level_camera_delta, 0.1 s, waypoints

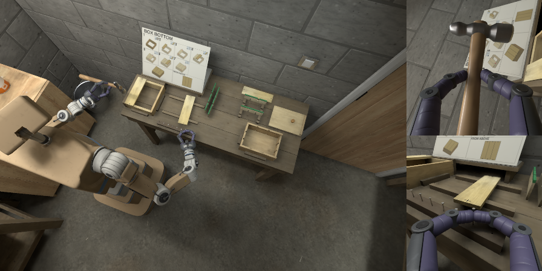R -122 1350 485, -17 14 98, 99 0 17, 0, tips 0 -7 130, 0 5 131. L -562 1165 693, 82 -22 53, 33 94 -11, 16, tips 0 16 146, 0 -16 146. Base. Camera 1385, -1 95 31, 100 1 0

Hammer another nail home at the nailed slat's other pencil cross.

R488477512500499500500t500503498i500495497 L500499500500500499485t500472485i500538477 B500501500
